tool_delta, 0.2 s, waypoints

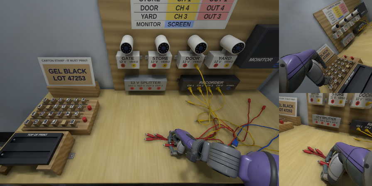R 129 516 223, -45 89 2, 1 -1 100, 4, tips 18 33 107, 18 59 107, 7 44 63, -10 43 57. L -460 293 204, 14 93 35, -35 38 -86, 17, tips 15 -24 124, 16 -69 125, 6 -43 74, -10 -40 66. Base. Head 0 43. Camera 515, 0 68 74, 100 0 0

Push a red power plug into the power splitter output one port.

R497499503501500501496t501510495i502489495m500500500r500500500 L500500500500500500499t500500500i500500500m499500500r500500500
